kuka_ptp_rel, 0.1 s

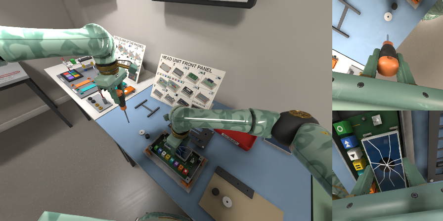R joints 78 16 -96 99 102 -99 60, 401 -19 61, 0 0 -100, 83 -56 0, 57. L joints 118 43 -112 97 135 -98 157, 498 237 252, 0 -1 -100, -98 21 0, 31. Torso joints 355. Base. Camera 140 8 572, 69 7 -72, 10 -100 0

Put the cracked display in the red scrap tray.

R: PTP_REL {A1 1.49, A2 0.20, A3 0.24, A4 1.01, A5 1.77, A6 -0.76, A7 0.88}
R: GRIP(47.1)
L: GRIP(0.0)
